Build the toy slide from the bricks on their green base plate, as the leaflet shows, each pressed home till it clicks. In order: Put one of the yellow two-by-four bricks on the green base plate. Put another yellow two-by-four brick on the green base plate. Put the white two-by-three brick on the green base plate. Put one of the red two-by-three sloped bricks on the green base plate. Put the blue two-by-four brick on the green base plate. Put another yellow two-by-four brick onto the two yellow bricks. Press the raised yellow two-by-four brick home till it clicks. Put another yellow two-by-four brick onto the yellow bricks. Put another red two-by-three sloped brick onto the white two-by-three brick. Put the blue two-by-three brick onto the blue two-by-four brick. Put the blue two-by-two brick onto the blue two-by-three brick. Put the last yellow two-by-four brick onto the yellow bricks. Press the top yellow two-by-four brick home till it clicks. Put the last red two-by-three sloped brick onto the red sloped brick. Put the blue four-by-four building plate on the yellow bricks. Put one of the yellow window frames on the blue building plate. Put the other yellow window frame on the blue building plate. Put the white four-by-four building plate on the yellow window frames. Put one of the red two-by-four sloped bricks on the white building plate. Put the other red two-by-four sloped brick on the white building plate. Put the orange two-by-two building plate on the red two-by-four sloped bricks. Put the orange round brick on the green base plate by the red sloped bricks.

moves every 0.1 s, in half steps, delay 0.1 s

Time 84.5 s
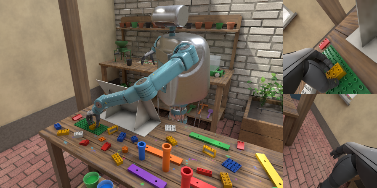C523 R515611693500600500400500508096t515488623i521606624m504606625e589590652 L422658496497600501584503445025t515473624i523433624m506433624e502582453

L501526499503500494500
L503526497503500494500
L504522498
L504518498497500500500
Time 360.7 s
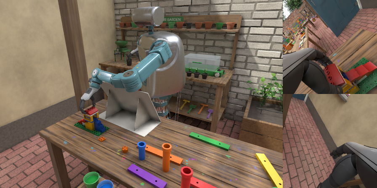C523 R480610726500600501400500505096t515488623i521606624m504606625e555589686 L416631498501600501554499584063t515492624i524414625m506414625e485577471

Lt500504500i500495500m500494500
Lt500501500i500499500m500499500
L500498500t500499500i500502500m500503500
L500486500e498486496
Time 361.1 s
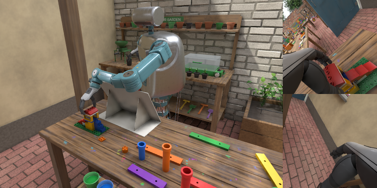C523 R480610726500600501400500505096t515488623i521606624m504606625e555589686 L416631498501600501554499584075t515498624i524408625m506407625e485577471

L499472499
L499464499
L500466500
L501480499
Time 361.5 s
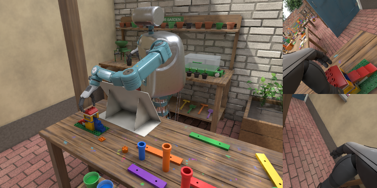C523 R480610726500600501400500505096t515488623i521606624m504606625e555589686 L416626498500600501554499584073t515497624i524410625m506410625e485574470

hold
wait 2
Lm500501500
Lt501503501i498496501m499512498
Lt501509500i495490500m499531484
